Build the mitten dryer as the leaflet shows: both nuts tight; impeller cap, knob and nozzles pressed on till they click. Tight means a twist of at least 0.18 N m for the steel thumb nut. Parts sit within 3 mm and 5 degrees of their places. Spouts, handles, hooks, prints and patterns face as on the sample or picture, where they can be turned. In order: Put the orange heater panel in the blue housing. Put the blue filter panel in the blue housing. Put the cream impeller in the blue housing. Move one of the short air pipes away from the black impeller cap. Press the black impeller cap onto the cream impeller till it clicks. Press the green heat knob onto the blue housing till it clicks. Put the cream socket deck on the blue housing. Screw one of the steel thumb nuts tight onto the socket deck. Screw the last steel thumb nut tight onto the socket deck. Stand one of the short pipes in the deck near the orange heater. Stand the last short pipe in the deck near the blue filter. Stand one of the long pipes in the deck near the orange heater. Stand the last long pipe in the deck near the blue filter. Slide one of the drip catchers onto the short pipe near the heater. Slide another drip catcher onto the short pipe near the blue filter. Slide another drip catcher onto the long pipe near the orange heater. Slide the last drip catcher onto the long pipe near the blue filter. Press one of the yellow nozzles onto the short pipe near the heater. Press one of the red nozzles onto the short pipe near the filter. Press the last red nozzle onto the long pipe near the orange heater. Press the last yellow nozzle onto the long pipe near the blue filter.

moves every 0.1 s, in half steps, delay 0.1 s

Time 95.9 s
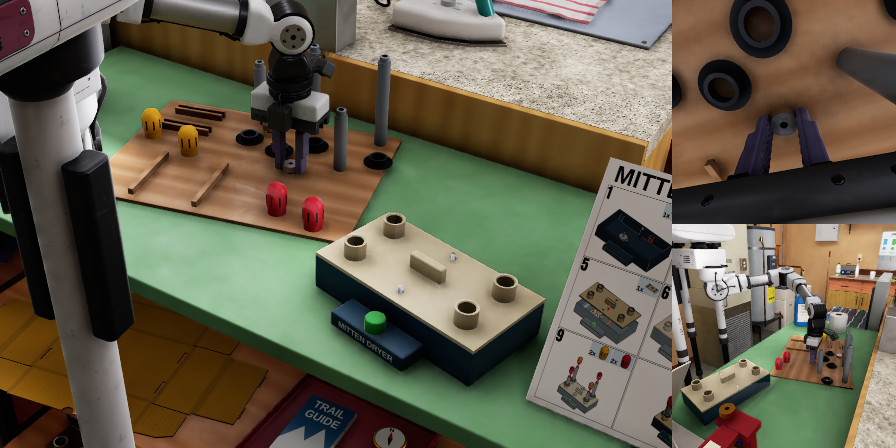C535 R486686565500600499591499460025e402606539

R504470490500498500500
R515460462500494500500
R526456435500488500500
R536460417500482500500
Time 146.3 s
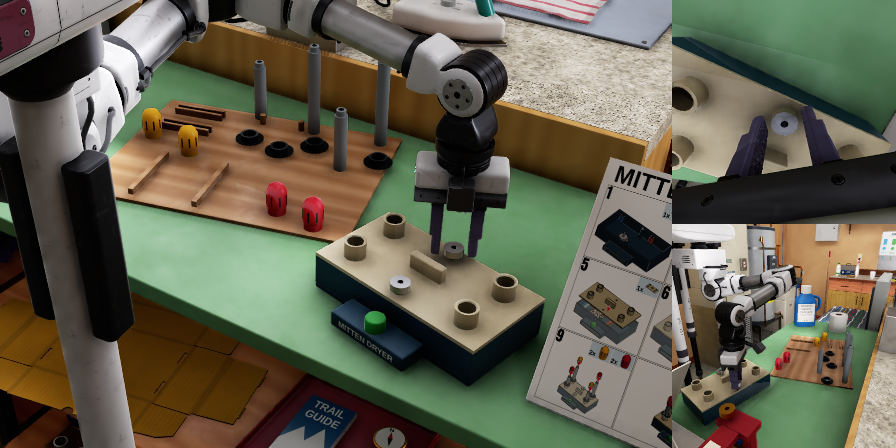C535 R541672491500600499600500498036e463600534

R500500500501390501500
R500500500501398501500
R500500500500434500500
hold
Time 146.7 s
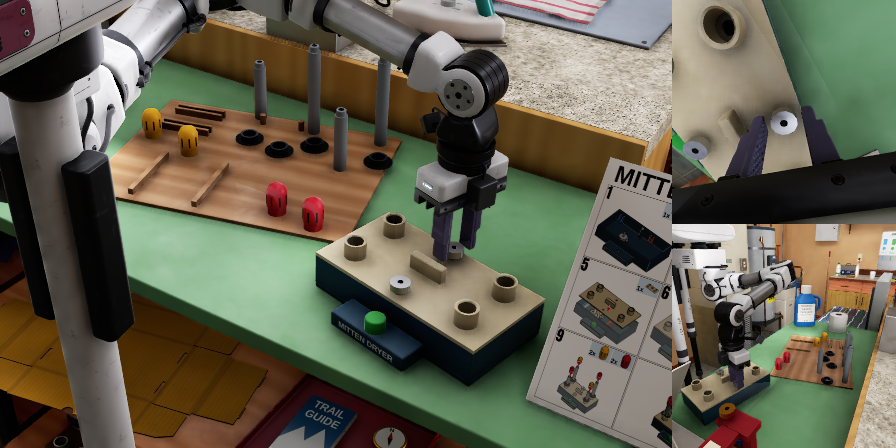C535 R541672490499600500576501566036e463596533

hold
hold
R500500500500500500464
hold
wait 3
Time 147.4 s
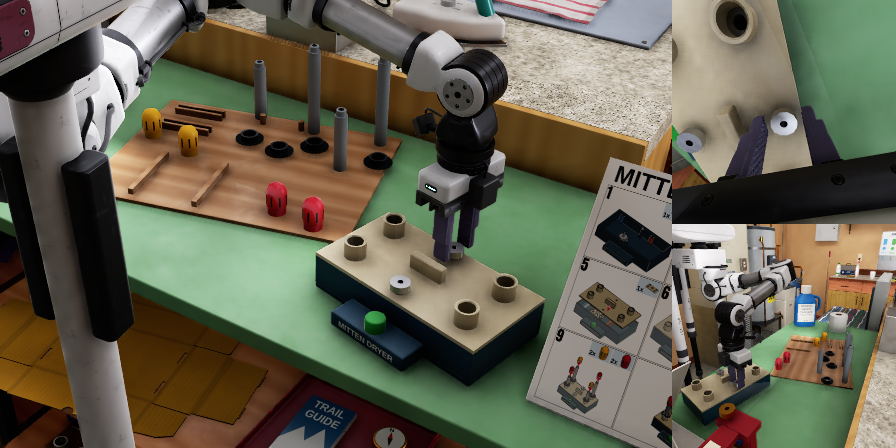C535 R541672491499600500572501569036e463595533

R500500500
R500500500500508500500
R500500500500544500500
R500500500500584500500
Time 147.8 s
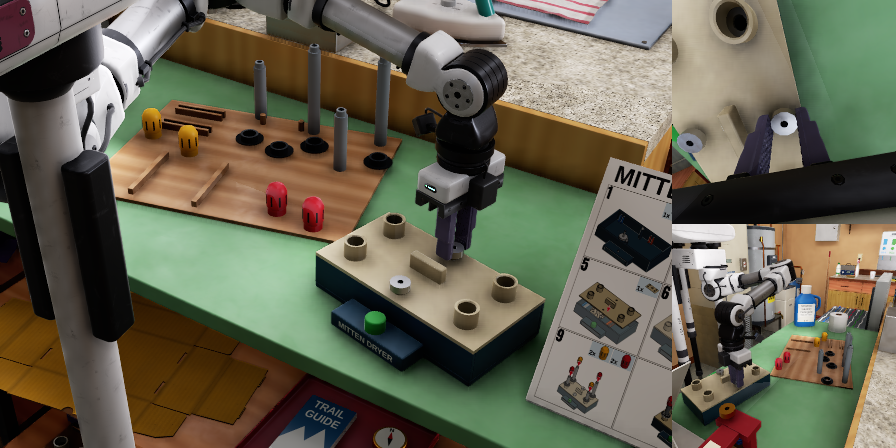C535 R541672491499600500573501568025e463595533

R500500500500604500500e499526507
R500500500500608500500
R499500499500610500500
R499500499500610500500
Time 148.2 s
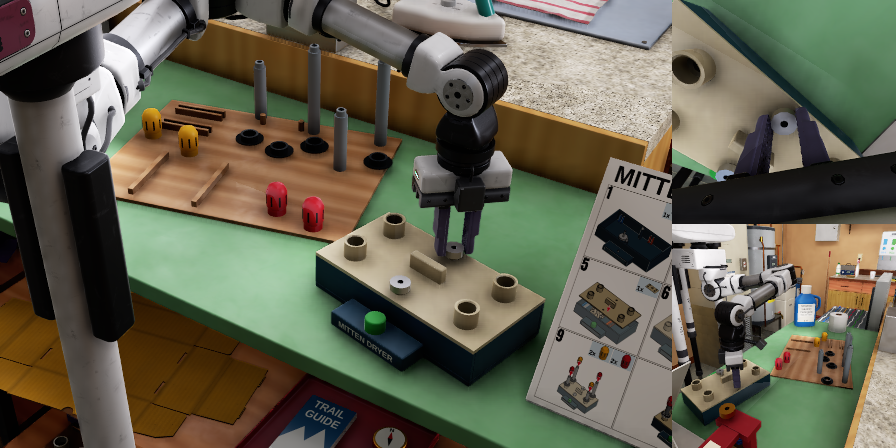C535 R541672491499600500600501508025e463599534

R499500499500610500500
R499500499500610500500
R499500499499610501500
R499500499499610501500
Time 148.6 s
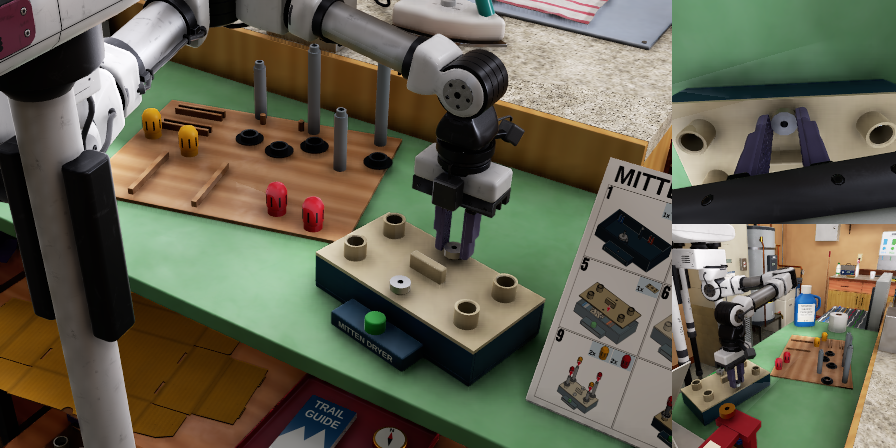C535 R541672491500600500576500435025e463602534

R499500499500610500500e499520504
R497500500500610500500
R497500500500610500500
R497500500500610500500
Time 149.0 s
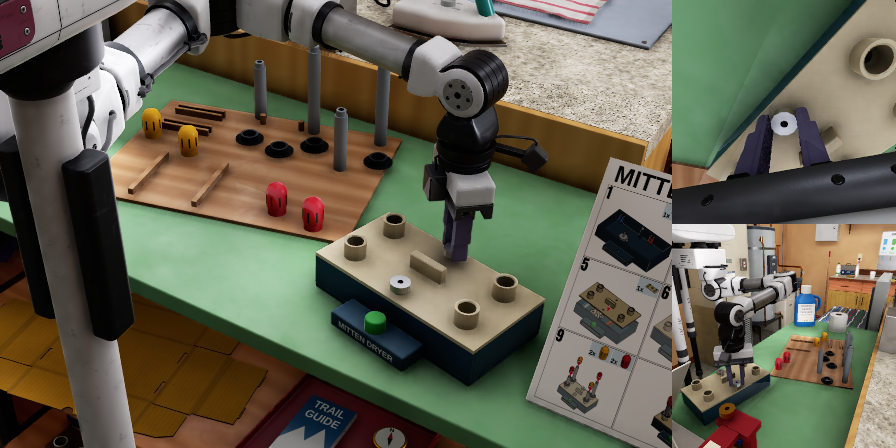C535 R541672491500600499507499400025e463606535

R497500500500610500500
R497500500501610501500
R497500500501610501500e501518501
R499500501500610500500
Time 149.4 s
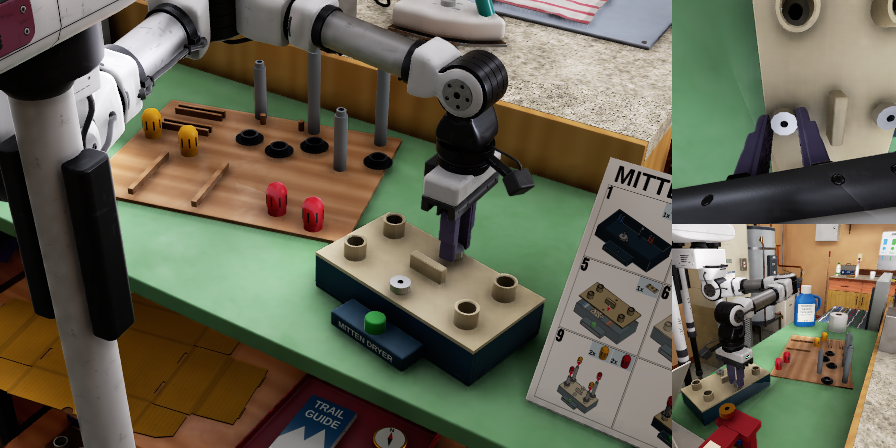C535 R541672490500600499435499424025e463608535

R499502501500610500500
R499502501500610500500
R499502501500610500500
R499502501500610500500
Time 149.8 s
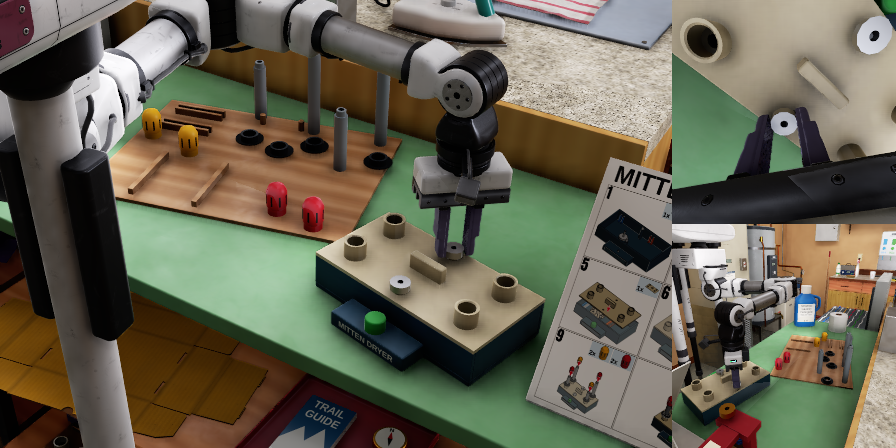C535 R541672490500600499400500493025e463611536

R499502501500610500500
R499502501500608500500
R501502501500608500500e499510501
R501502501500610500500
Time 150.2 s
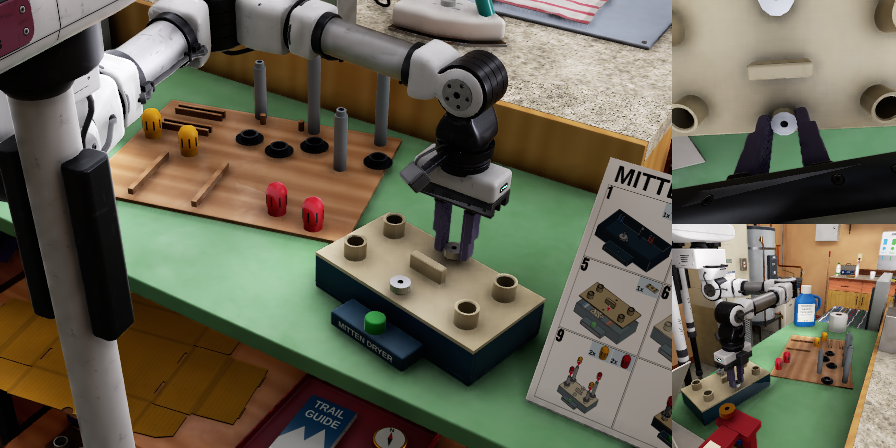C535 R541672490499600499424500566025e463611536

R501502501500610500500
R501502501500610500500
R500502500500610500500e499514501
R500502500500604500500
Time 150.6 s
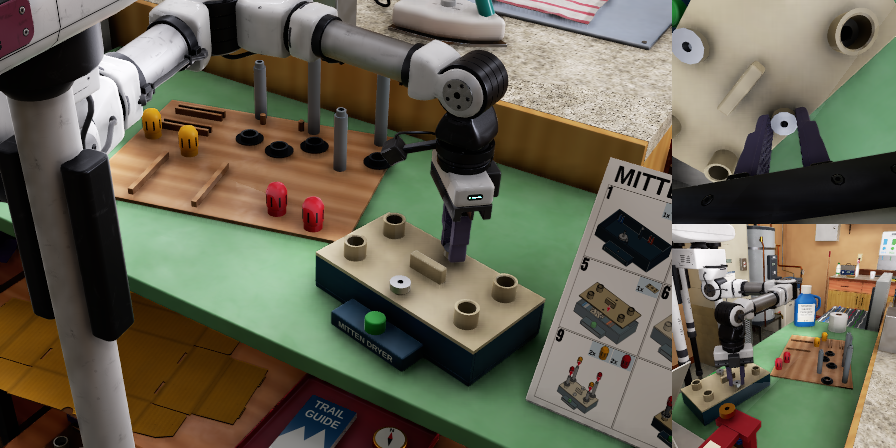C535 R541672491499600499493501600025e463613536

R501502499500566500500
R501502499500526500500
hold
hold
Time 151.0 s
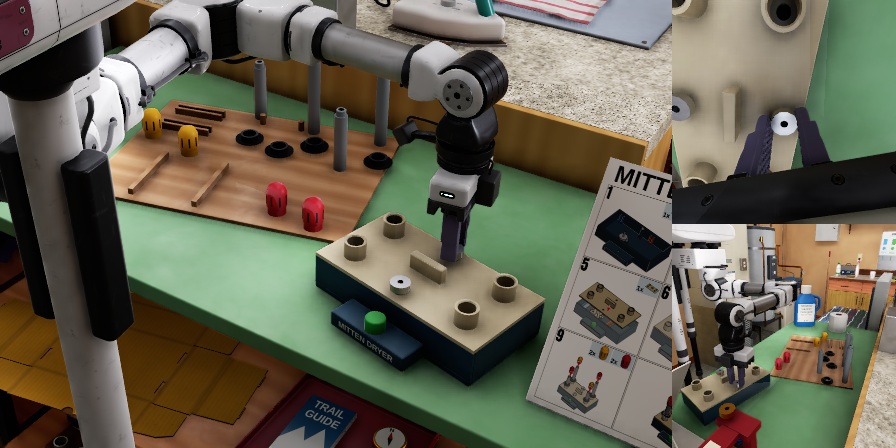C535 R541672491499600499541501591025e463614536

R501502499500500500510
hold
hold
hold
R500498500500492500500
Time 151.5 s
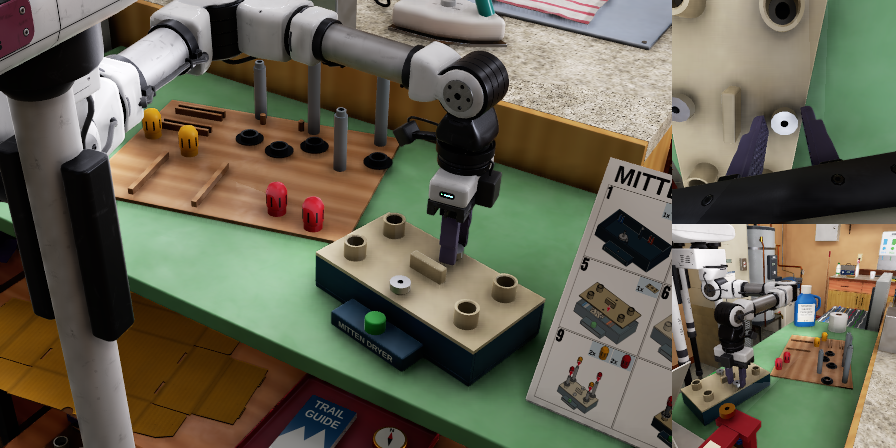C535 R541672491499600499542501591035e463615536

R500498500500456500500
R500500500500416500500
R500500500500394500500
R499500501500390500500
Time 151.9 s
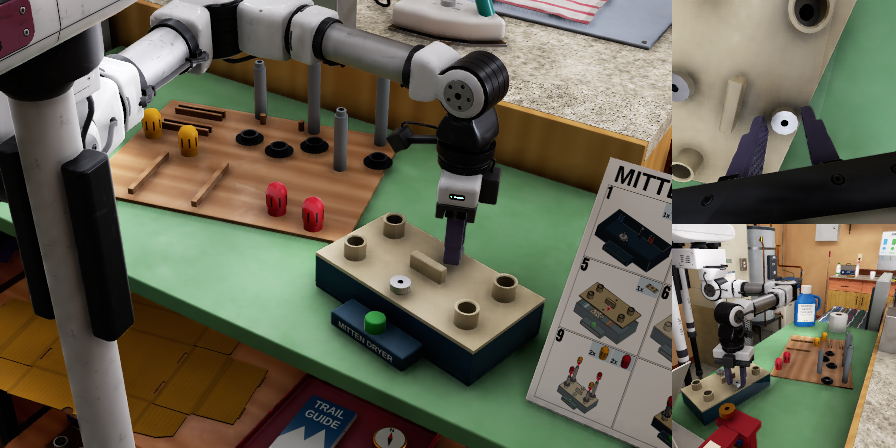C535 R541672490499600499513501599035e463614536

R500500500500390500500
R500500500500390500500
R500500500500390500500
R500500500500390500500
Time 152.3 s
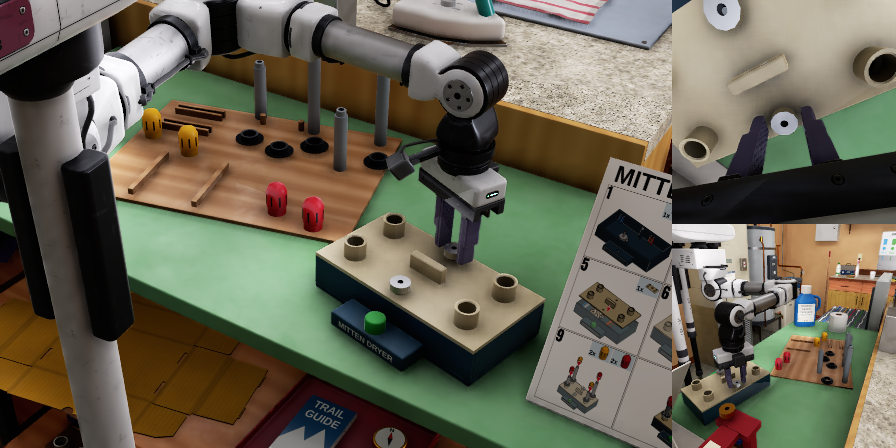C535 R541672491499600499439500579035e463612536

R500500500500390500500
R500500500500392500500
R500500500500392500500
R500498500500390500500
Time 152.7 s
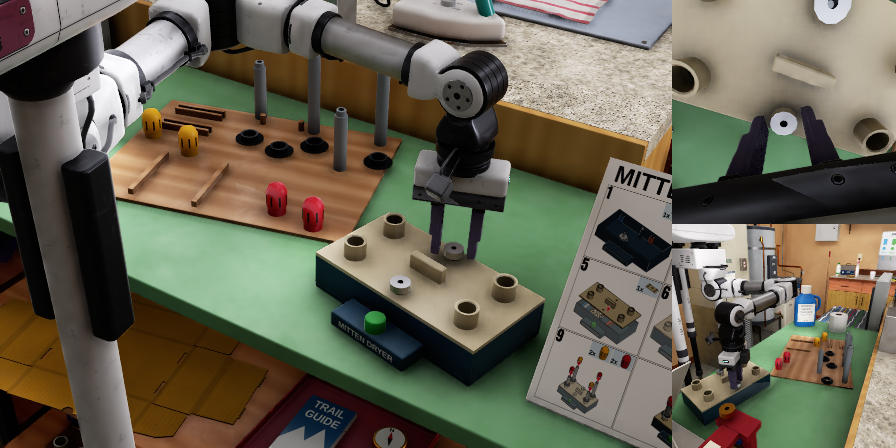C535 R541672491499600499401499513035e463611536

R500500500500390500500
R500500500500390500500
R500500500500390500500
R500500500500390500500
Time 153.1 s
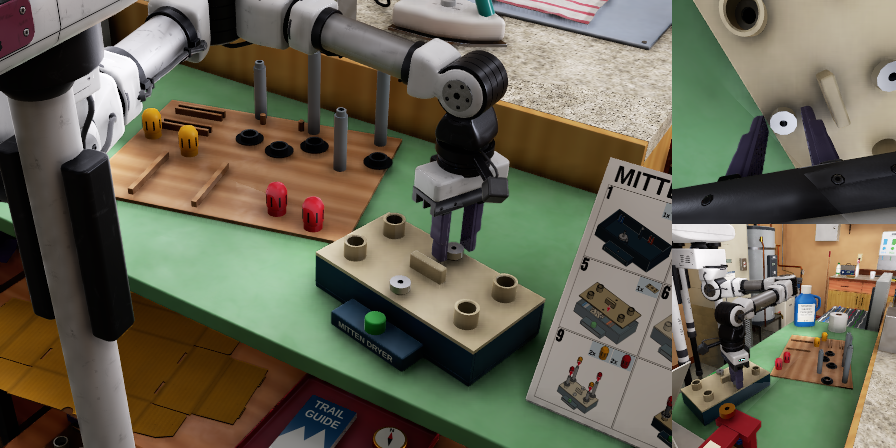C535 R541672491499600499421499439035e463609536

R500500500500390500500
R500500500500390500500
R500500500500390500500
R500500500500390500500e501494499
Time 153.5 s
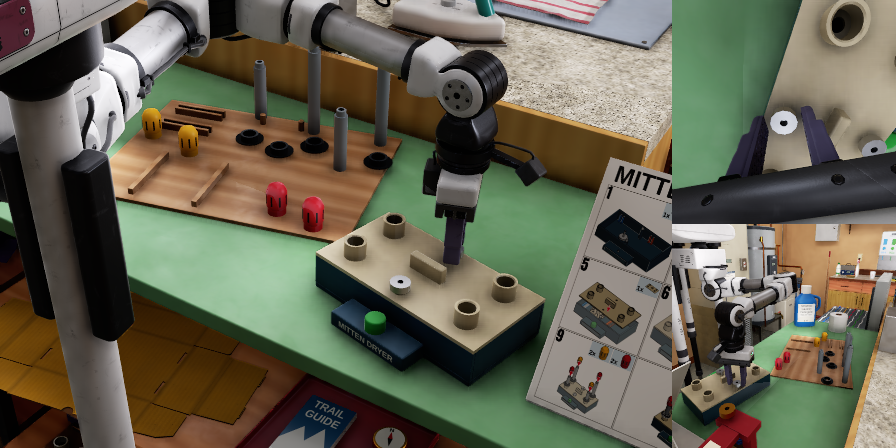C535 R541672491500600499488499401035e463606535

R500500500500390500500
R499500501500390500500
R499498501500390500500
R500498500500392500500
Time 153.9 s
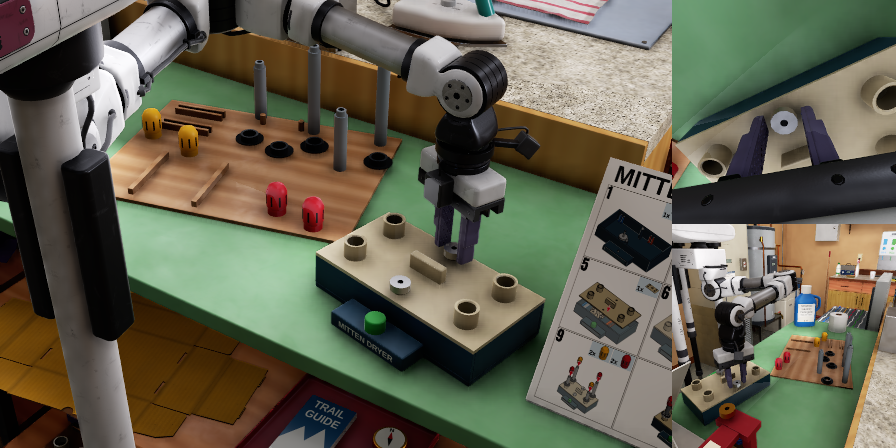C535 R541672491500600499562500421035e463604535

R500500500500392500500
R500500500500390500500
R499500499500390500500
R500500500500390500500
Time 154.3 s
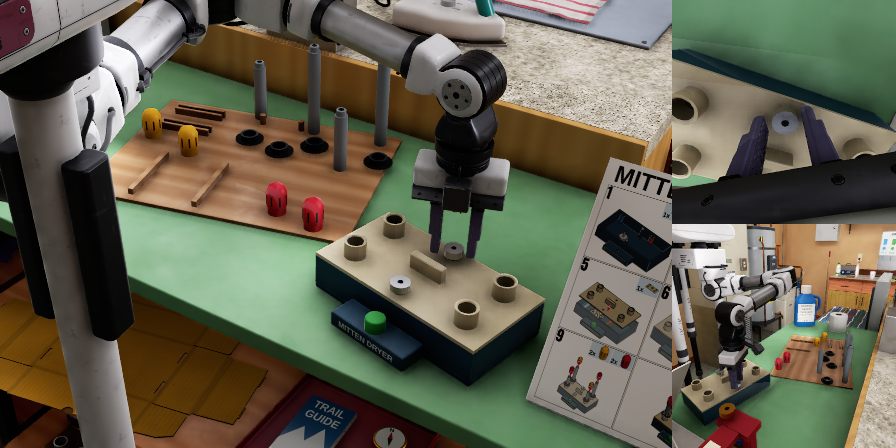C535 R541672491500600499599500488035e463601534

R500500500500390500500
R500500500499398501500
R500500500500434500500
R500500500500474500500
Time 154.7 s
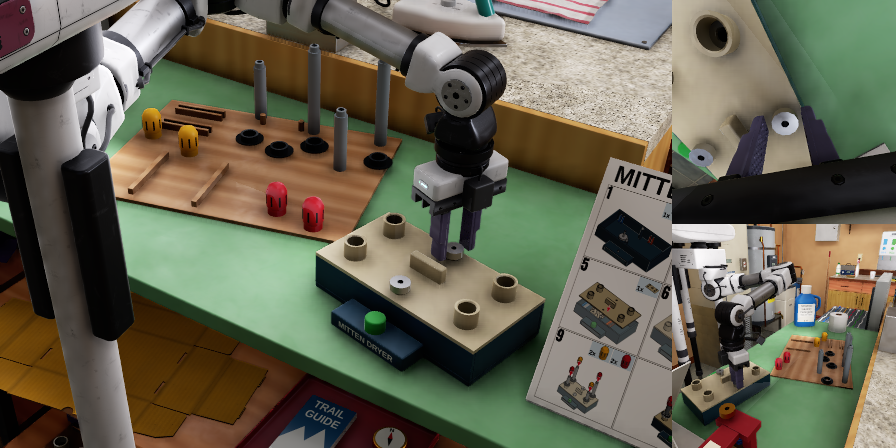C535 R541672491500600499580501560035e463597533

hold
hold
R500500500500500500465
hold
hold
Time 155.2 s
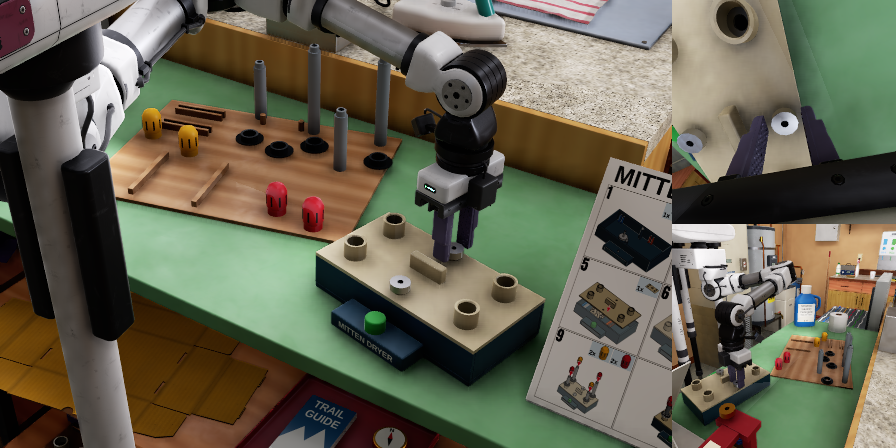C535 R541672491500600499572501569035e463596533

hold
hold
hold
R499500499500524500500
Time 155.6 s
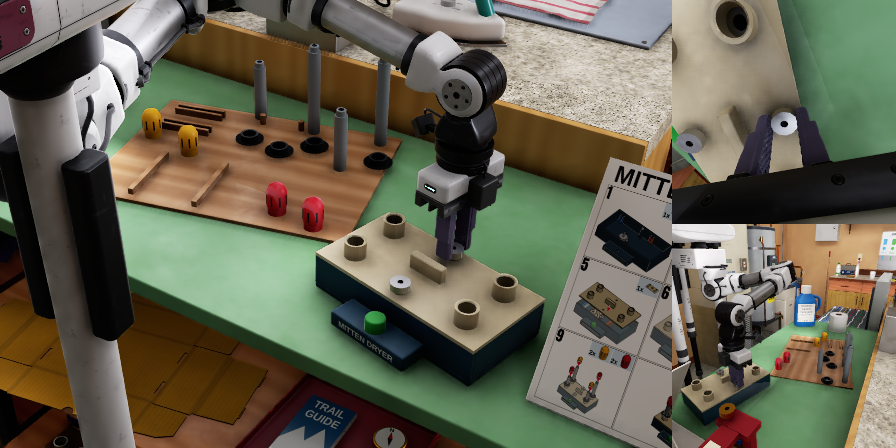C535 R541672491500600499572501569025e463596533

R499500499500566500500
R499500499500598500500
R499500499500608500500
R499500499500610500500
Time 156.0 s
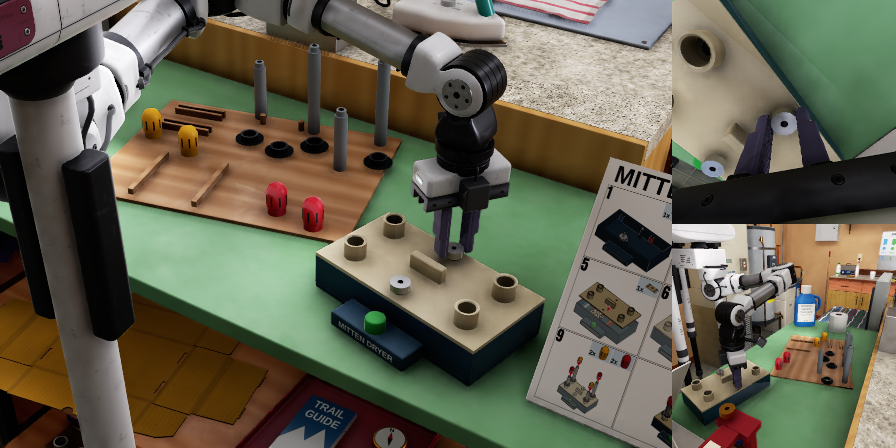C535 R541672491500600499596500527025e463598534

R499500499500612500500e502524504
R497500497500612500500
R497500497500612500500
R497500497500612500500
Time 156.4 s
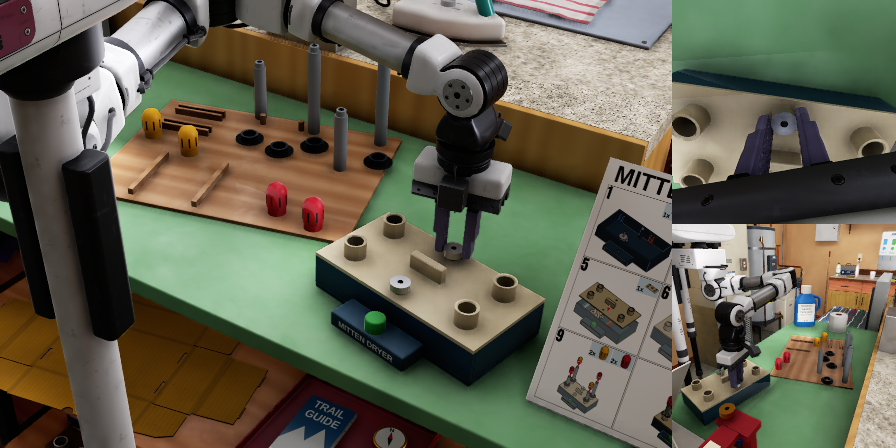C535 R541672491500600500587500451025e463602535

R497500497499612501500
R496500499499610501500
R496500499500610503500e500518503
R496500499501612501500
